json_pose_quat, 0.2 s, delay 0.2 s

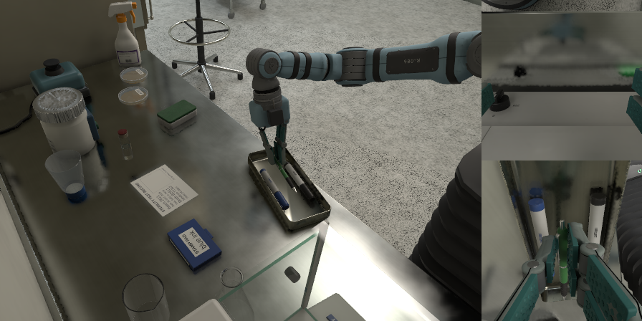R 343 -477 74, 1 29 -96, -94 32 9, 10. L 336 321 179, 0 0 -100, 0 100 0, 120. Camera 844 28 698, -45 -58 -67, -80 61 1
{"right": {"position": [0.343, -0.477, 0.074], "rotation": [0.091, -0.571, 0.807, 0.118], "gripper": 0.010}, "left": {"position": [0.336, 0.321, 0.179], "rotation": [0.001, 0.000, 1.000, -0.002], "gripper": 0.120}}

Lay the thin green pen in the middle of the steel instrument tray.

{"right": {"position": [0.329, -0.487, 0.075], "rotation": [0.086, -0.598, 0.788, 0.120], "gripper": 0.000}, "left": {"position": [0.337, 0.322, 0.179], "rotation": [0.001, 0.000, 1.000, -0.001]}}
